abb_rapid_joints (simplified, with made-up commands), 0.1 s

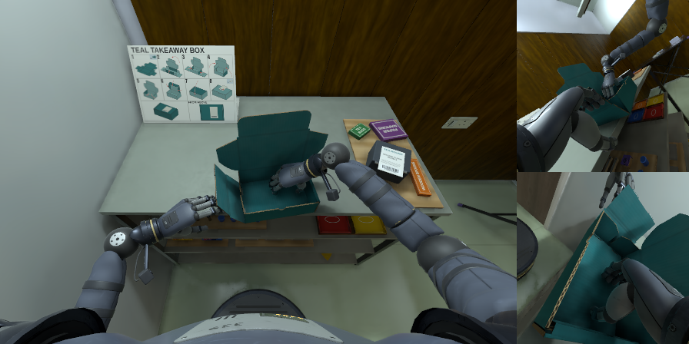R joints 30 30 -42 92 -111 70 119, 491 -98 817, 13 1 -99, -4 100 1, 61, tips 14 9 124, 19 87 125, 4 84 125, -13 85 122, -27 87 109. L joints -22 19 5 114 98 -58 -82, 369 136 863, 34 -60 -72, -36 63 -69, 70, tips 15 -4 124, 21 -89 125, 4 -89 125, -12 -90 122, -27 -92 108. Torso joints 736. Base. Head 0 54. Camera 120 1 1438, 59 0 -81, 0 -100 0
T_ROB_R: MoveAbsJ [30.0,30.1,-41.7,92.1,-110.6,70.1,118.7], v10, fine, tool0;
T_ROB_R: g_MoveTo 61.1;
T_ROB_R: Set_thumb [14.4,9.1,123.8];
T_ROB_R: Set_index [19.3,86.6,124.8];
T_ROB_R: Set_middle [3.9,83.7,125.1];
T_ROB_R: Set_ring [-12.6,84.8,121.6];
T_ROB_R: Set_little [-27.1,86.8,109.1];
T_ROB_L: MoveAbsJ [-22.4,19.4,5.1,113.6,97.9,-58.1,-82.1], v10, fine, tool0;
T_ROB_L: g_MoveTo 69.8;
T_ROB_L: Set_thumb [15.2,-4.3,124.1];
T_ROB_L: Set_index [21.1,-89.0,124.9];
T_ROB_L: Set_middle [3.9,-89.2,125.2];
T_ROB_L: Set_ring [-12.5,-89.9,121.7];
T_ROB_L: Set_little [-27.5,-91.8,108.3];
Set_torso [735.8];
Set_base [0.0,0.0,0.0];
Set_head [0.0,54.0];

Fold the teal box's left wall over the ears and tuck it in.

T_ROB_R: MoveAbsJ [29.7,29.9,-42.1,90.6,-110.6,69.8,117.4], v80, fine, tool0;
T_ROB_R: g_MoveTo 58.3;
T_ROB_R: Set_thumb [14.8,11.3,124.3];
T_ROB_R: Set_index [20.7,83.5,125.9];
T_ROB_R: Set_middle [3.9,83.1,125.2];
T_ROB_R: Set_ring [-12.6,85.2,121.6];
T_ROB_R: Set_little [-27.0,87.1,108.7];
T_ROB_L: MoveAbsJ [-11.9,23.7,0.5,110.5,98.7,-63.9,-76.5], v500, fine, tool0;
T_ROB_L: g_MoveTo 70.4;
T_ROB_L: Set_thumb [15.3,-3.7,124.1];
T_ROB_L: Set_index [21.2,-89.4,124.8];
T_ROB_L: Set_middle [3.9,-90.5,125.1];
T_ROB_L: Set_ring [-12.4,-90.1,121.7];
T_ROB_L: Set_little [-27.5,-92.0,108.4];
Set_base [-0.1,0.0,0.0];
